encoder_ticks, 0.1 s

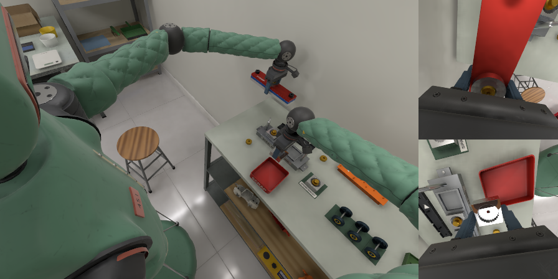R joints 98 34 -113 108 -90 71 -19, 727 -71 115, 1 0 -100, -100 -4 -1, 56. L joints 86 34 -89 74 86 -87 -49, 959 216 156, 0 0 -100, -100 0 0, 58. Torso joints 692. Base. Camera 205 -231 788, 37 46 -81, 81 -58 3
3167,2429,767,3279,1024,2851,1834,56,3021,2430,1030,2891,3031,1063,1487,58,692,0,0,2048

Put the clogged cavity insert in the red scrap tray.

3168,2461,750,3342,999,2837,1862,43,3024,2431,1032,2893,3032,1060,1488,44,694,0,0,2048
